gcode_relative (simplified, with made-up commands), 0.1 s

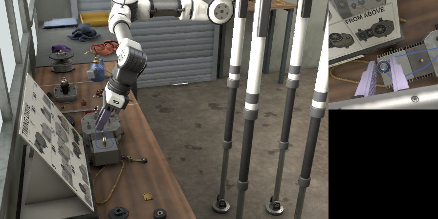R 653 454 147, 47 7 -88, 14 -99 0, 23. Base. Camera 491 1485 690, -3 -90 -43, -100 3 0

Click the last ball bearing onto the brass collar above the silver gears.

G91 G1 X13.6 Y-19.6 Z2.3 A0.2 B0.2 C2.9 S0.0
